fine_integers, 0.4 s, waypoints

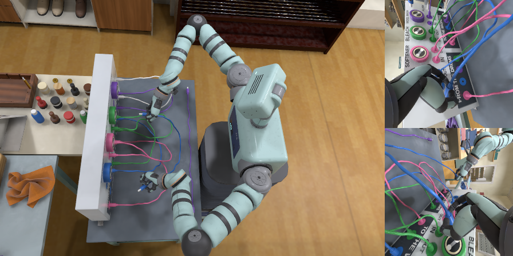R 455 -132 243, 61 -2 -80, 3 100 -1, 4, tips 14 27 90, 16 50 91, 5 38 52. L 458 177 177, 49 40 -77, -63 78 0, 5, tips 15 -26 90, 16 -50 91, 6 -38 52. Base. Camera 413 462 1382, -13 -42 -90, -99 4 12
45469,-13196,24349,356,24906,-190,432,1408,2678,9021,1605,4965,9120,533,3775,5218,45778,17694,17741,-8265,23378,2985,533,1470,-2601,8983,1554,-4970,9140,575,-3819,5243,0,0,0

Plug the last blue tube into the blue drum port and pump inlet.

46627,-2870,24105,175,25037,-105,0,1594,3789,8517,1728,3952,8518,533,3776,5306,47201,18379,18175,-4742,24226,1661,0,1570,-3400,8684,1657,-4159,8736,576,-3821,5234,-2,-3,0
